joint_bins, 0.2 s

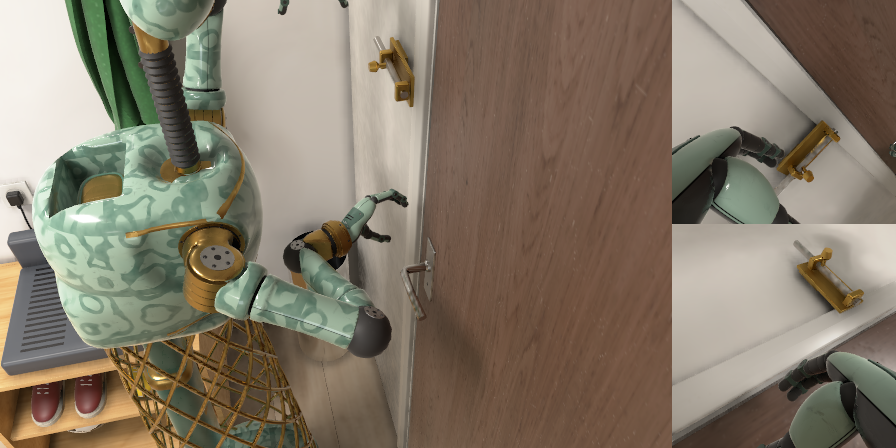R joints 73 29 70 139 -31 92 -101, 385 -1 1138, 80 14 -58, 48 45 76, 58, tips 13 4 105, 18 75 105, 4 75 105. L joints 168 23 78 55 119 116 -145, 291 153 1494, 0 0 -100, -100 0 0, 81, tips 13 10 103, 18 -89 104, 3 -89 105. Torso joints 838. Camera 168 -784 1947, 10 70 -71, 98 -19 -5

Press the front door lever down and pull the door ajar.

113 138 123 128 118 143 145 185 128 128 128 128 128 128 128 128 128 128 128 128 128 128 128 128 255 128 128 128 128 128 128 128 128 128 128
